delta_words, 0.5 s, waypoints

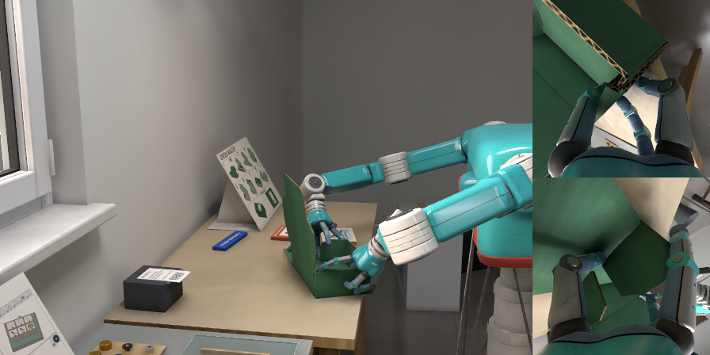R 159 617 1821, 12 74 -66, 13 -67 -73, 91, tips 0 -37 123, 80 0 120, 0 68 123, -99 0 105. L 198 625 1590, -55 78 30, 83 55 7, 100, tips 0 33 123, 16 0 126, 0 -80 119, -1 0 116. Base. Camera 1410, 0 21 98, 100 1 0

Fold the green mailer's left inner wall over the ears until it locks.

R left 1 near 1 tipaway 0 close 1i511500492m500500500r500500500 L right 3 down 10 away 1 tipright 3 close 19t500494498i488500495m500523508r510500493 B500500500
